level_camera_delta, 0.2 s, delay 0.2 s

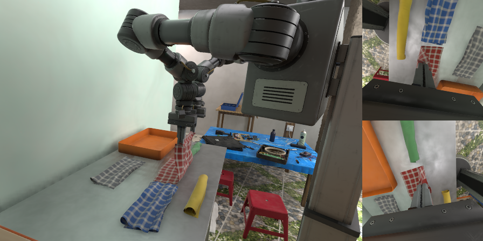R 83 261 988, 1 100 0, 95 -1 -30, 2. L 19 262 780, 0 100 1, -95 0 30, 2. Base. Camera 452, 2 21 98, 100 -8 0

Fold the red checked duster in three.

R473508509500500500498 L472507507500500500499 B500500500
